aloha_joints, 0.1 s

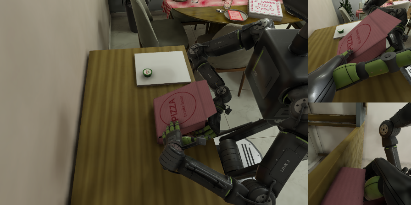R joints 55 18 -99 123 -10 -52 10, 336 142 843, 77 29 -57, -23 96 17, 0, tips 14 37 123, 20 50 124, 1 50 126, -13 46 120, -27 49 109. L joints 45 43 -33 89 101 -99 -32, 412 205 889, -43 -10 -90, -23 97 0, 96, tips 122 0 37, 26 -144 96, 2 -156 99, -18 -144 99, -39 -121 88. Torso joints 372. Base. Camera 554 612 1683, -2 -62 -78, -100 2 1
[0.788, 0.755, -0.578, 1.559, 1.767, -1.720, -0.566, 1.00, 0.122, 0.000, 0.037, 0.026, -0.144, 0.096, 0.002, -0.156, 0.099, -0.018, -0.144, 0.099, -0.039, -0.121, 0.088, 0.954, 0.320, -1.734, 2.152, -0.182, -0.907, 0.176, 0.00, 0.014, 0.037, 0.123, 0.020, 0.050, 0.124, 0.001, 0.050, 0.126, -0.013, 0.046, 0.120, -0.027, 0.049, 0.109, 0.372, 0.000, 0.000, 0.000]

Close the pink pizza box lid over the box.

[0.788, 0.753, -0.579, 1.555, 1.768, -1.723, -0.576, 1.00, 0.121, 0.001, 0.035, 0.027, -0.143, 0.097, 0.004, -0.154, 0.102, -0.018, -0.144, 0.099, -0.039, -0.121, 0.088, 0.951, 0.323, -1.730, 2.147, -0.185, -0.905, 0.180, 0.00, 0.014, 0.035, 0.123, 0.018, 0.052, 0.124, 0.001, 0.052, 0.126, -0.013, 0.049, 0.120, -0.027, 0.052, 0.109, 0.372, 0.000, 0.000, 0.000]
